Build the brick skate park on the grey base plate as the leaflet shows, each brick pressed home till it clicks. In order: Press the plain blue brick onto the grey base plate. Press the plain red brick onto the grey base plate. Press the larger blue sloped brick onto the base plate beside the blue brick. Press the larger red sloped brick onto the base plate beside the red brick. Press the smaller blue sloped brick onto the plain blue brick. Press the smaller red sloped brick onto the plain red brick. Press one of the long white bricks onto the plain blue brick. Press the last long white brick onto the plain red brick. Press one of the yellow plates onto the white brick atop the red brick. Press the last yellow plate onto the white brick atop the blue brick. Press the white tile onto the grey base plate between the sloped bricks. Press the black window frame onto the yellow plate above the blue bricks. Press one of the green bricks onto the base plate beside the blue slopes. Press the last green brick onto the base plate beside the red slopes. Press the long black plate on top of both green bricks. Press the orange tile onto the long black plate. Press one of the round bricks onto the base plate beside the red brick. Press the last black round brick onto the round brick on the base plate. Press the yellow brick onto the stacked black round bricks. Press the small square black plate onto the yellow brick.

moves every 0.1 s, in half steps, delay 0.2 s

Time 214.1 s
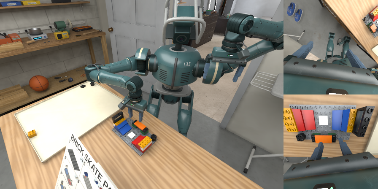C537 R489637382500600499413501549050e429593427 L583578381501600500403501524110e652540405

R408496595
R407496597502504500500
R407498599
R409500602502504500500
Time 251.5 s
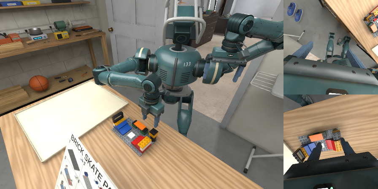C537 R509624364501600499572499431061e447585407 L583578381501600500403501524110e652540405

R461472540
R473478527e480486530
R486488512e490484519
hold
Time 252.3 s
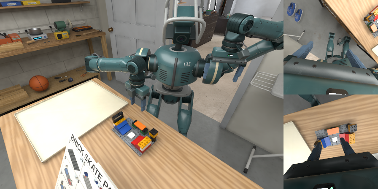C537 R495615377501600499572499431061e435578421 L583578381501600500403501524110e652540405

hold
hold
hold
hold
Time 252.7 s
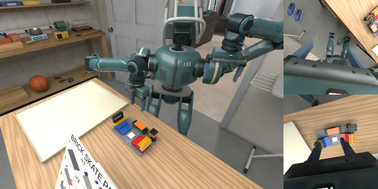C537 R495615377500600499572499431061e435578421 L583578381501600500403501524110e652540405

hold
hold
hold
hold
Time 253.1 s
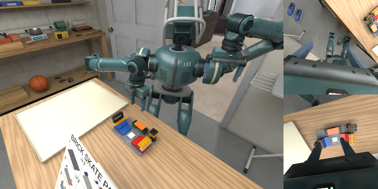C537 R495615377500600499572499431061e435578421 L583578381501600500403501524110e652540405

done
